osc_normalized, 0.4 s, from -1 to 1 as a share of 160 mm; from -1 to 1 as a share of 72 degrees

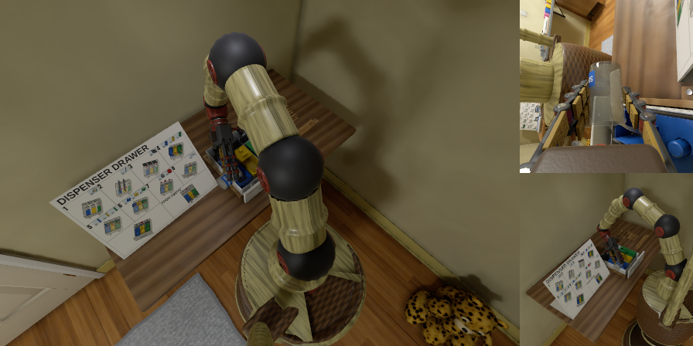R 405 -40 114, -76 42 -50, 59 11 -80, 49. Base. Camera 28 146 862, 36 -32 -87, -66 -75 0

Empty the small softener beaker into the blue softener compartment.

[-0.028, -0.026, 0.026, 0.109, -0.060, 0.069, 0.33, 0.000, 0.000, 0.000]
